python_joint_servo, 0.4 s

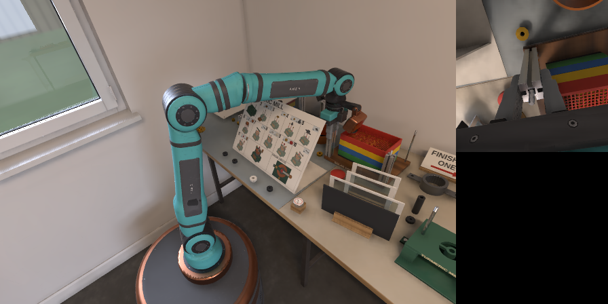R joints 12 5 97 0 78 73, 691 -137 132, 0 0 -100, 100 9 0, 24. Base. Camera -32 -697 754, 33 73 -60, 85 -51 -15
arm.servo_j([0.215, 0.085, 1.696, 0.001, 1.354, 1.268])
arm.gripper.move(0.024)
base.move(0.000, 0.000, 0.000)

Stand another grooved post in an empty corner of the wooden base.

arm.servo_j([0.215, 0.088, 1.695, -0.001, 1.359, 1.269])
arm.gripper.move(0.038)
